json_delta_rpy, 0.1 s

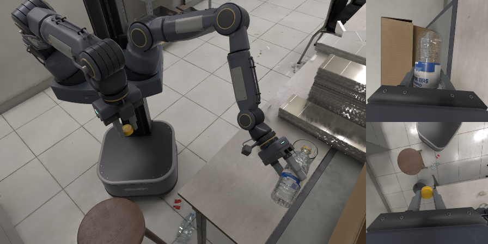R 519 171 293, 0 0 -100, -63 78 0, 30. L 599 643 108, 80 47 -38, -29 -25 -92, 56. Camera 982 340 824, -67 -2 -75, 3 100 -6

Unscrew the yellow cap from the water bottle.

{"right": {"grip": 0.00}, "left": {"rotation": {"roll": -0.2, "pitch": -0.1, "yaw": 0.2}, "grip": 0.47}}
